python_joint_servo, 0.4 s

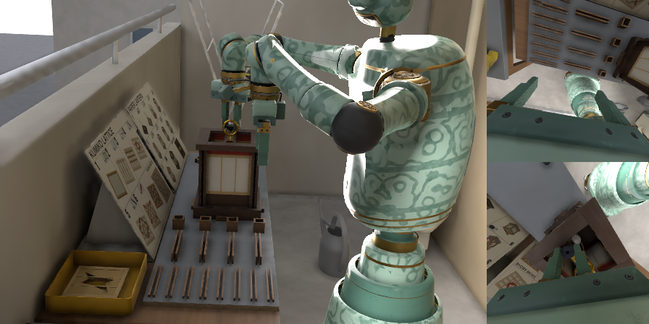R joints 105 25 -88 99 -122 114 151, 481 -75 1007, 0 0 -100, -91 41 0, 23. L joints 94 67 -66 125 151 -136 -67, 392 298 1044, 0 0 -100, 5 -100 0, 110. Torso joints 286. Base. Camera 397 1537 1415, 3 -95 -31, -100 -4 4
right.servo_j([1.832, 0.429, -1.536, 1.720, -2.133, 1.991, 2.627])
right.gripper.move(0.023)
left.servo_j([1.640, 1.170, -1.145, 2.184, 2.633, -2.375, -1.168])
left.gripper.move(0.110)
torso.move(0.286)
base.move(0.000, 0.000, 0.000)

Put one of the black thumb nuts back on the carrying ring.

right.servo_j([1.849, 0.428, -1.558, 1.717, -2.106, 1.967, 2.448])
right.gripper.move(0.033)
